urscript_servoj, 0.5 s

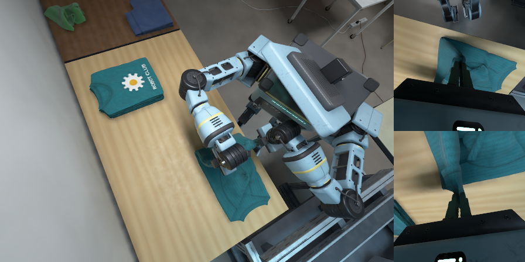R joints 127 26 -88 94 100 -101 95, 502 -114 206, -5 -9 -100, 43 90 -10, 6. L joints 123 14 -80 123 102 -91 86, 306 -10 203, -4 -9 -100, 42 90 -10, 5. Torso joints 399. Base. Camera 727 -175 1005, -33 -11 -94, -60 79 12
servoj([2.2133, 0.4509, -1.5443, 1.6408, 1.7398, -1.7562, 1.6494]) # right
rq_move(241) # right
servoj([2.1517, 0.2439, -1.3927, 2.1532, 1.7746, -1.5878, 1.4950]) # left
rq_move(245) # left
set_torso([0.399])
set_base([0.000, 0.000, 0.0000])

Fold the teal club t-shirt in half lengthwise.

servoj([2.2133, 0.4547, -1.5438, 1.6446, 1.7402, -1.7560, 1.6495]) # right
rq_move(240) # right
servoj([2.1528, 0.2399, -1.3929, 2.1513, 1.7751, -1.5882, 1.4961]) # left
rq_move(255) # left
set_base([0.034, 0.074, 0.0001])
